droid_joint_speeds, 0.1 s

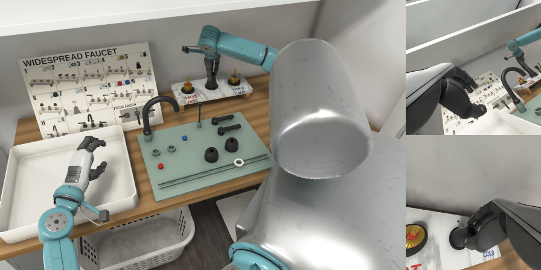R joints 94 51 -70 79 44 -106 89, 604 -455 120, 0 0 -100, 30 -95 0, 28, tips 15 25 124, 22 68 126, 4 69 125. L joints 48 42 -34 98 126 -29 -57, 588 109 148, 35 -78 -52, -37 39 -84, 40, tips 15 -19 124, 21 -75 125, 4 -74 125. Torso joints 231. Base. Camera 81 375 709, 40 -60 -69, -82 -57 2

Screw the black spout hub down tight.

[-0.04, 0.63, 0.00, 0.60, 0.43, 1.04, -1.41, 0.67, 0.001, -0.010, 0.000, 0.001, 0.014, 0.001, -0.001, 0.020, 0.002, 0.02, 0.02, -0.01, 0.03, -0.01, 0.02, 0.04, 0.58, 0.000, 0.000, 0.000, 0.000, 0.000, 0.000, 0.000, 0.000, 0.000, -0.007, 0.000, 0.000, 0.00]
